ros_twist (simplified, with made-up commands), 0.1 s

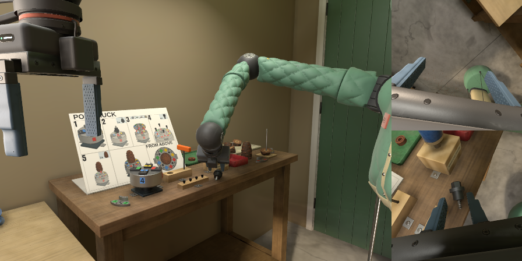R 664 -117 55, 6 -70 -71, -100 -8 0, 37. L 705 567 295, 0 0 -100, 0 -100 0, 110. Base. Camera 447 827 350, 30 -94 -16, -95 -30 -1

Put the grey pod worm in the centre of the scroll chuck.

right_twist: {linear: {x: 0.007, y: -0.038, z: -0.067}, angular: {x: 0.00, y: 0.00, z: 0.00}}
right_gripper: {position: 0.037}
left_twist: {linear: {x: 0.000, y: 0.000, z: 0.000}, angular: {x: 0.00, y: 0.00, z: 0.00}}
left_gripper: {position: 0.110}
cmd_vel: {linear: {x: 0.000, y: 0.000}, angular: {z: 0.00}}
